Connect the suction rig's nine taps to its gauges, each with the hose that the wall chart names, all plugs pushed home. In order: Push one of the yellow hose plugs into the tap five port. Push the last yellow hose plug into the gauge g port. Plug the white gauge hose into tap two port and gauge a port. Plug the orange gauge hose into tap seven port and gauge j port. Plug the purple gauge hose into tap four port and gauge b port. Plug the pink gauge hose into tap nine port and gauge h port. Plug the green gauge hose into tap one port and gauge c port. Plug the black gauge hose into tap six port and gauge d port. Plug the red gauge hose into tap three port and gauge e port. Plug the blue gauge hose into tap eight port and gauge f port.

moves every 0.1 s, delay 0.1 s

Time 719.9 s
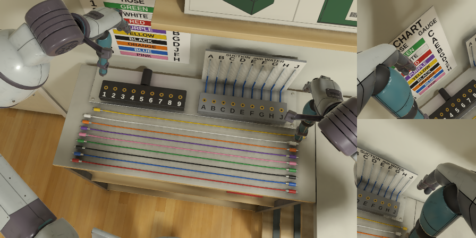C570 R583685325500600500534500594119t521486652i530630654m506630655e651674226 L456673368500600501465501406119t521514652i530370654m506370654e356681310

hold
B496499502
B486497508
B472494515
B459490521
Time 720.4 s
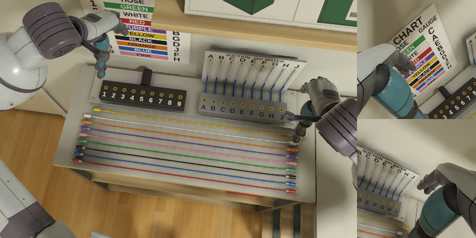C570 R579686323500600499532501595119t521486652i530630654m506630655e649674224 L452674363500600500468500405119t521514652i530370654m506370654e352681301

B449488526
B443486530
B441485531
B444486530
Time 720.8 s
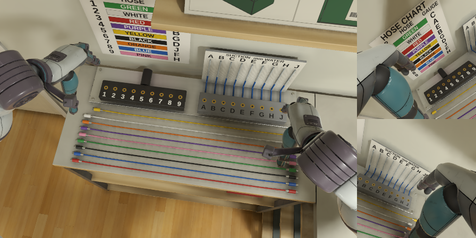C570 R564684304500600500524500597119t521486652i530630654m506630655e643674214 L434673333500600501476501403119t521514652i530370654m506370654e340681265

B450488527
B459490522
B470493516
B484497508
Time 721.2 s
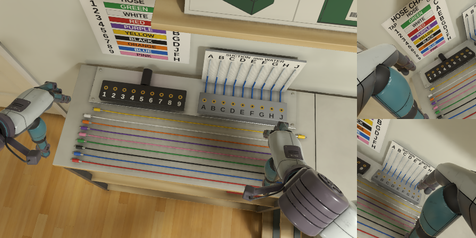C570 R554684290500600500517500599119t521486652i530630654m506630655e638674206 L422672310500600502483502402119t521514652i530370654m506370654e333681236

hold
hold
hold
hold
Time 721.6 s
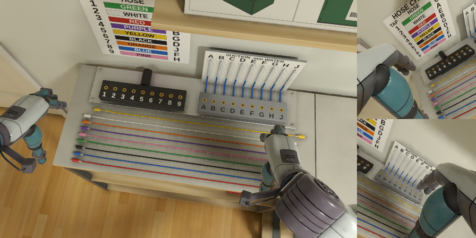C570 R553685291500600499517501599119t521486652i530630654m506630655e638674205 L421673311500600501483501401119t521514652i530370654m506370654e333681235

hold
hold
hold
hold
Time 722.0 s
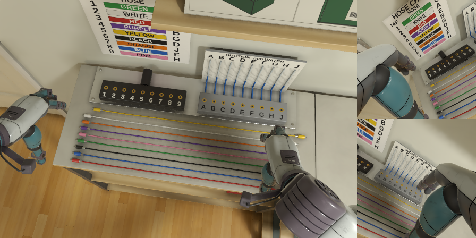C570 R553684290500600500517500599119t521486652i530630654m506630655e638674205 L421673310500600501483501401119t521514652i530370654m506370654e333681234

hold
hold
Lm500501500
Li498500500m500518500
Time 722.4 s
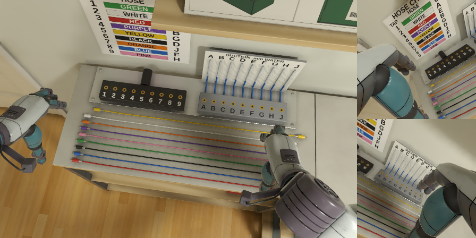C570 R553684290500600500517500599119t521486652i530630654m506630655e638674205 L421673310500600501483501401119t521514652i530370654m506370654e333681234

Li495500500m500550485
Li493500499m502567457
Li494500499m503554442
Lm503526455
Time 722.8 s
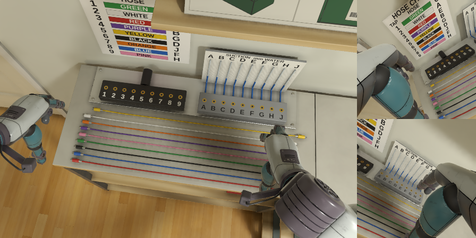C570 R553685290500600500517500599119t521486652i530630654m506630655e638674205 L421673310500600501483501401088t521514652i523371653m507439615e333681234

Lm501507479
Lm500501494
Lm500500498
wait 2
Ri499500500m500494500
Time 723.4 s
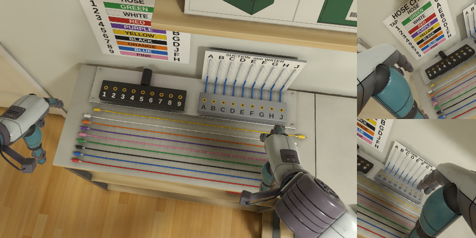C570 R553685290500600500517500599119t521486652i530630654m506630655e638674205 L421673310500600501483501401085t522514652i522371653m509446593e333681234

Ri496500500m500465495
Ri493500499m501435470
Ri493500499m502437449
Rm503462447
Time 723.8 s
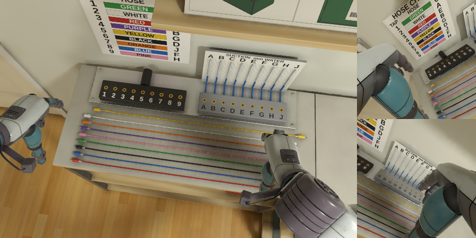C570 R553685290500600500517500599091t521486652i523629653m507567627e638674205 L421673310500600501483501401085t522514652i522371653m509446593e333681234

Rm502487467
hold
Rm500499496
hold
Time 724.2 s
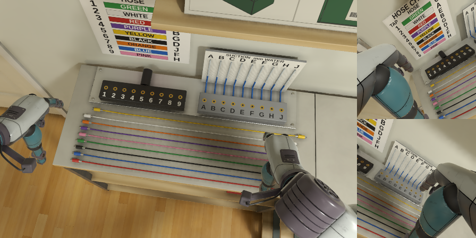C570 R553685290500600500517500599085t521486652i522629653m508555593e638674205 L421673310500600501483501401085t522514652i522371653m509446593e333681234

hold
L501501501
L503504507500502501500
L506511516500506502500e503498504
L509519526500509502500e504497505
L512525535501512503500e507497509
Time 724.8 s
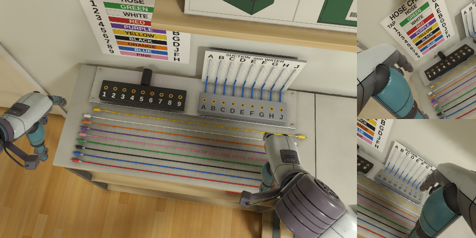C570 R553684290500600500517500599085t521486652i522629653m508555593e638674205 L423676315498600501477500403085t522514652i522371653m509446593e334680236

L513532542502514504500e510498513
L512539547503516505500e509496511
L509544550504516506500e511496513
L505547551505516507500e511497513
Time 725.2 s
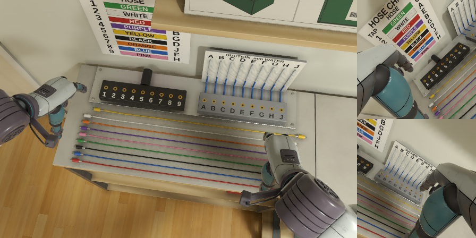C570 R553685290500600500517500599085t521486652i522629653m508555593e638674205 L428691333491600504457500410085t522514652i522371653m509446593e339678242

L501548549507516508500e510496511
L497545545508514508500e508498509
L494541540507512508500e508499509
L492535533507510507500e506497506
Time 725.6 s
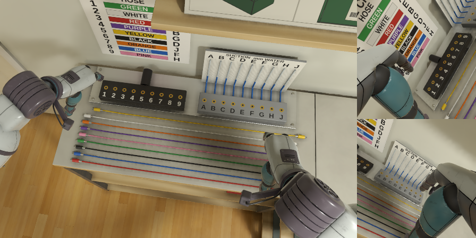C570 R553684290500600500517500599085t521486652i522629653m508555593e638674205 L428710354481597515438500421085t522514652i522371653m509446593e344677247

L492527525506508506500e505498505
L494517516504506504500e503499503
L497508507
L498502502502501500500
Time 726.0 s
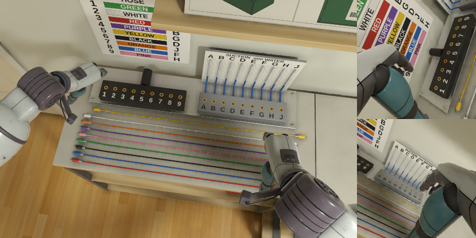C570 R553685290500600500517500599085t521486652i522629653m508555593e638674205 L425720364476594523430499429085t522514652i522371653m509446593e345676249

hold
hold
hold
hold
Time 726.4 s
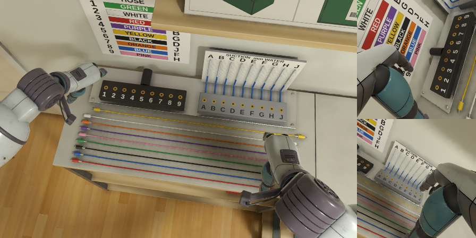C570 R553685290500600500517500599085t521486652i522629653m508555593e638674205 L425720365476594524430500429085t522514652i522371653m509446593e345677249

hold
R499500500500500501500
R497501500500500502500
R495503501499500504500
R492505502499500506500e501502499
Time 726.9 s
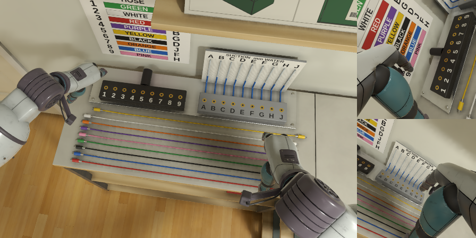C570 R552685290497600499517502599085t521486652i522629653m508555593e638675205 L425720365476594524430500429085t522514652i522371653m509446593e345677248

R490505503499501509500e501501498
R487506502498501511500e503504497
R485507502498501513500e503504496
R483507503497501515500e503506497
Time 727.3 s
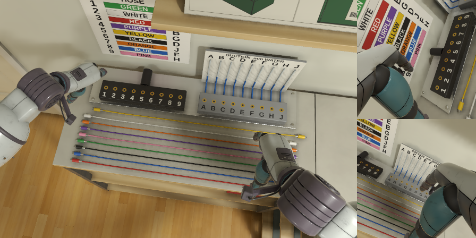C570 R546687291484599497517506598085t521486652i522629653m508555593e638676205 L425720365476594524430500429085t522514652i522371653m509446593e345677248

R480505503496502518500e502506498
R478504503495503520500e505507495
R477503502495504522500e504507495
R477500503494505525500e504507494
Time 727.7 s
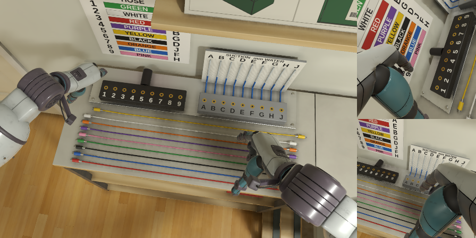C570 R535689293454589492518518597085t521486652i522629653m508555593e640679203 L425720365476594524430500429085t522514652i522371653m509446593e345676248

R477498504492506527500e505510494
R478495505490508529500e504510495
R480491507489509530500e505511494
R483486509488510532500e505511493
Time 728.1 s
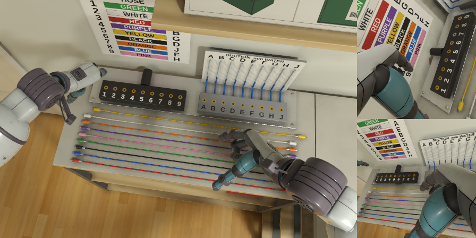C570 R524686295422561489517538591085t521486652i522629653m508555593e642682201 L425720365476594524430500429085t522514652i522371653m509446593e345677248

R486484511487511534500e505510491
R492481515485513535500e506510491
R499478519483514537500e505511492
R507478524482515538500e505512492
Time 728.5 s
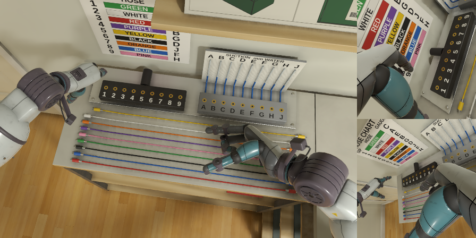C570 R519675302401512498506563577085t521486652i522629653m508555593e643686198 L425720365476594524430500429085t522514652i522371653m509446593e345677248

R516478528481516539500e505511491
R524480532479517540500e506510489
R534483536478518541500e506511489
R544489538478519541500e505512490
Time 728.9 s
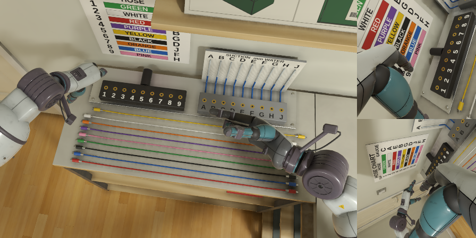C570 R529664317413459527480580557085t521486652i522629653m508555593e646691195 L425720365476594524430501429085t522514652i522371653m509446593e345677248

R553498540478519542500e505513490
R560504540478520543500
R564513540477520543500
R561517538476519544500
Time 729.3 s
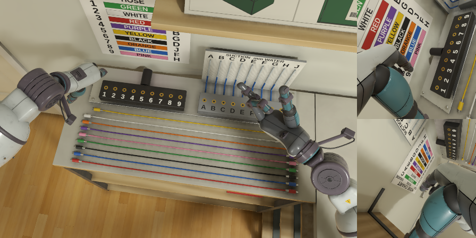C570 R557664335463433564444571542085t521486652i522629653m508555593e647696191 L425720365476594524430500429085t522514652i522371653m509446593e345677249

R550520536476517544500
R537518533477514541500
R528519530478512539500
R525519525479513538500
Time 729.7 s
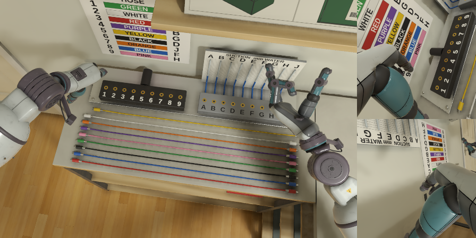C570 R577673350517453586417540538085t521486652i522629653m508555593e646693195 L425720365476594524430500429085t522514652i522371653m509446593e345677249

R525522521480514537500e492485515
R524524517481515535500e492483514
R522527513481516534500e493484512
R519530509482516532500e493484512
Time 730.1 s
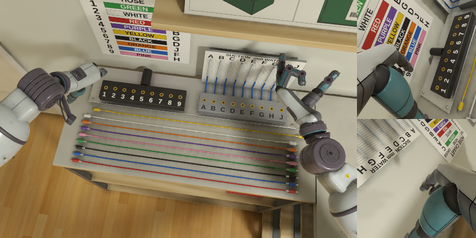C570 R589684357548490587413509548085t521486652i522629653m508555593e643689199 L425720365476594524430500429085t522514652i522371653m509446593e345676248

R516530505483516530500e492485512 Le500500500
R515529501483517529500e492486510
R513527496484518528500e493487509
R514526492485520526500e494487507
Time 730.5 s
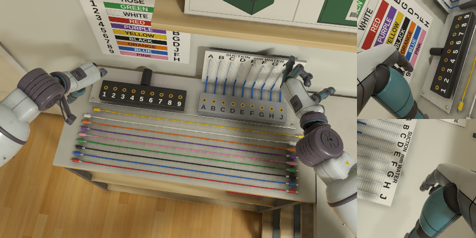C570 R597701358562540567432485572085t521486652i522629653m508555593e640682205 L425721365476594524430500429085t522514652i522371653m509446593e345677249

R516524488486521525500e495488505
R517521485487521524500e496491504
R516519483488522522500e497494503
R514515482489521519500e497494503
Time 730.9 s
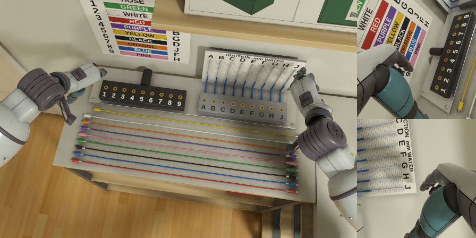C570 R604712350558573537465481592085t521486652i522629653m508555593e638679206 L425720365476594524430500429085t522514652i522371653m509446593e345677249

R512513482490520517500e497494503
R510511482491518515500e498496502
R508509483492516512500e498498503
R506507485493514510500e498498503
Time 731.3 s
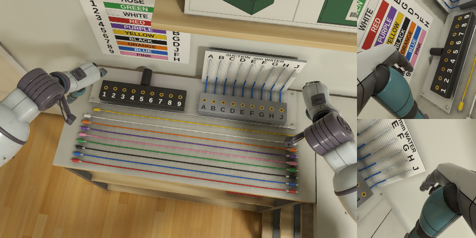C570 R608718341546588512496489599085t521486652i522629653m508555593e638677206 L425720365476594524430500429085t522514652i522371653m509446593e345677248

R503505487493512509500e498496502
R502505488494511507500e498496502
R502503491496509505500
R501502493497506504500
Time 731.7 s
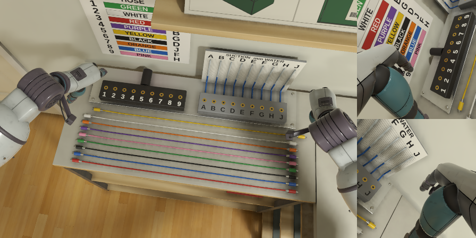C570 R609720335537593498513497599085t521486652i522629653m508555593e637676207 L425720365476594524430500429085t522514652i522371653m509446593e345676248

R501501495498504503500
hold
hold
R499500500499500500500
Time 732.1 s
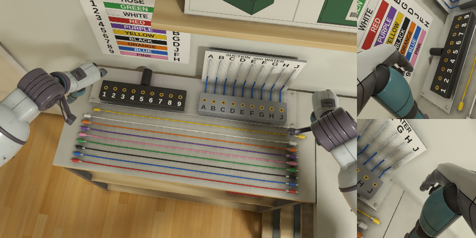C570 R609720333534594495516499599085t521486652i522629653m508555593e638676207 L425720365476594524430500429085t522514652i522371653m509446593e345676248

hold
hold
hold
R500507500t500501500i500492502 L500506500t500499500i500509502
R500513500t500504501i500488502 L500513500t500496501i500512502
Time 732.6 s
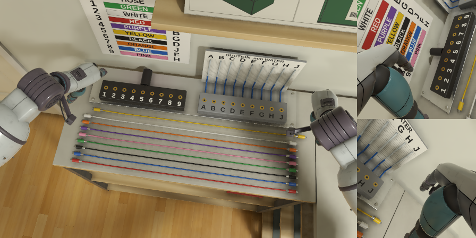C570 R609720333534594494516500599085t521486652i522629653m508555593e637676207 L425721365476594524430500429085t522514652i522371653m509446593e345677249

R500516500t500508501i500486501 L500516501t500492501i500514501
R500516501t500510501i500488500 L500516501t500490501i500511500
R501515501t500511500i500490500e501503499 L500516500t500489500i500510500
R501515500t500511500i500490499e501501499 L500515499t499489500i499510499e500501500
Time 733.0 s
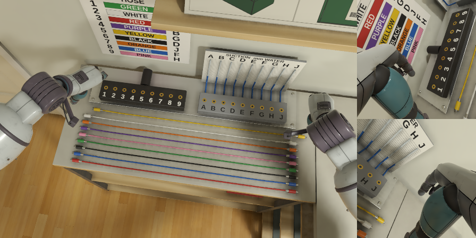C570 R609727334534594494516500599067t522496653i522612654m508555593e638679207 L425727365476594524430500429067t522504653i522388654m509446593e344680249

R500515499t500511500i500489494 L500515499t500489500i500511493e500500500
R500514500t500511500i501489488 L501514500t500489500i501511488e500504501
R500516500t500510497i502490484 L500516500t501490497i503510484
R500515500t501510491i503491487 L500515501t501490491i503509488
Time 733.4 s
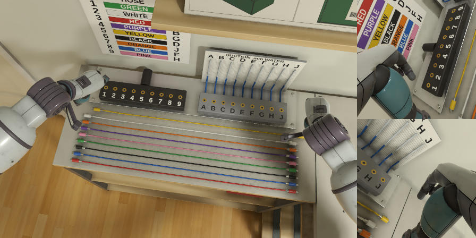C570 R609734333534594494516500599046t522509653i523597645m508555593e638681207 L425734365476594524430500429046t522491653i523403645m509446593e344681249

R500516500t502511483i502491492 L500516500t502489483i502509493
R500515500t502509483i502491497 L500515499t501491483i501510498
R500515500t501509489i501490500 L500515500500500501500t501491488i501509499
R500515500t500509495i501490500 L500516500t500491496i501510500
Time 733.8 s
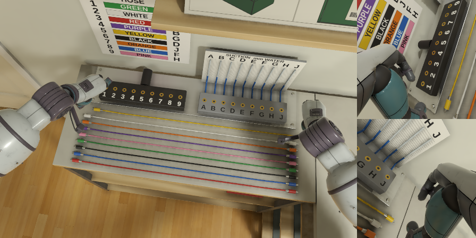C570 R609741333534594494516500599027t524523636i525585635m508555593e639684208 L425740365476594524430500429026t524477636i525415636m509446593e344684249

R500516500t500510499i500495500e501504499 L500516500t500490499i500505500
R500516500i501495500e500504501 L500515500i500505500
R500515500t500506500i500496500e500505501 L500515500t500494500i500504500
R500514500t500507500e501504499 L500514500t500493500
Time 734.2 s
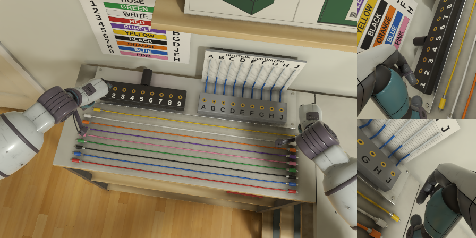C570 R609747333534594494517500599012t524533634i526577635m508555593e639686208 L425747365475594524430500429012t524467634i526423636m509446593e344686250

R500508500t500501500i500499500 L500507500t500499500i500501500
Rt500503498i501494498m500500498 L500503499t501497498i501506498m500500498
Rt500498500i500499500m501500500 Lt500502500i500500499m499500500
Rt500502500i500501500m500500501 Lt500498500i500499500m500500501
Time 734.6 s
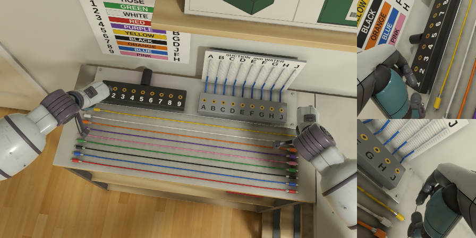C570 R609751333534594494516500599007t524537633i527574635m508555593e639687208 L425750365475594524430500429007t524463633i527426635m509446593e344687250

Rt500502500i500501500m500500501 L501501500t500498500i500499500m500500501
Rt501510496i501493496m500500497 L502509498t501491497i501508497m500500497
Rt500501500i500501500m500500499 L503518495501499500500t500498500i500499500m500500499
Rt500501501 L503523495502499500500t500499501m500500501e499506500
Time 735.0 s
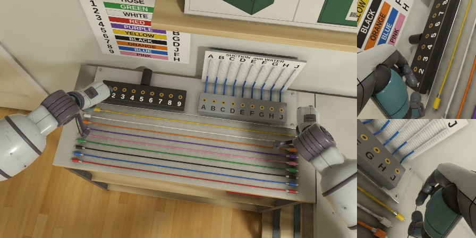C570 R609750333534594494516500599000t525543631i527570633m509555591e639687208 L426753364475594524430500429000t525458632i527430633m508446591e344688250

Rm500500502 L503523496502500500500i499495502m500500502e500506501
L503521497501500501500e500507501
L502519498501500501500e500505500
L500515499501500500500
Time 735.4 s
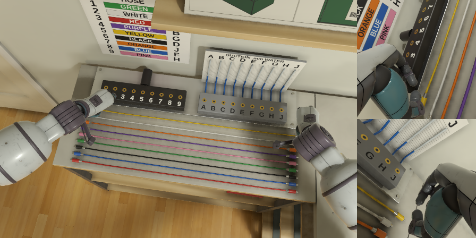C570 R609750333534594494516500599003t524541633i527575635m509554593e639686208 L427762363474593526430501428002t524459633i527427635m508446593e344691250

L499515500
L499516501i500497501
L499511503
Li499495502
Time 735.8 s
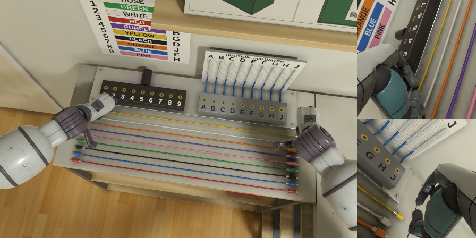C570 R609750333534594494516500599003t524541633i527575635m509554593e638686208 L427766362476593529430504429002t524459633i527428634m508446593e343692249

hold
L499509503i499495502
Li499494502
Lt500497500i500499501
Lt500494500i500504501
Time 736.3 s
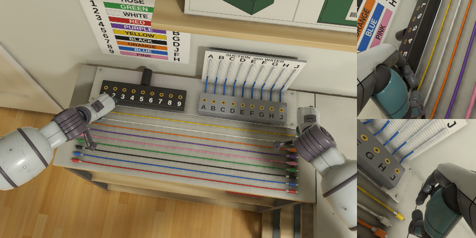C570 R609750333534594494516500599003t524541633i527575635m509554593e639686208 L427766362476593529430505429002t524459633i527427635m509446593e343693249

hold
Lt500495500i501505500
Lt500496500i501505500
Lt500496500
